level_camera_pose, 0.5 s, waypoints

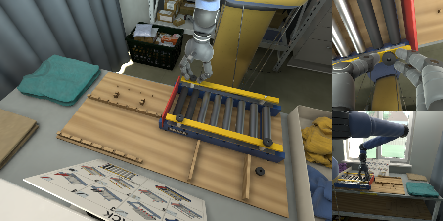R 126 515 560, 0 100 0, -81 0 59, 30, tips 0 -27 177, 15 25 178, -15 25 178. Base. Camera 653, 0 81 59, 100 0 0
R532629390500600500419500559030t500500500i500500500m500500500 B500500500

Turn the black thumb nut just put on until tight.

R532629391500600500405500470030m500499500
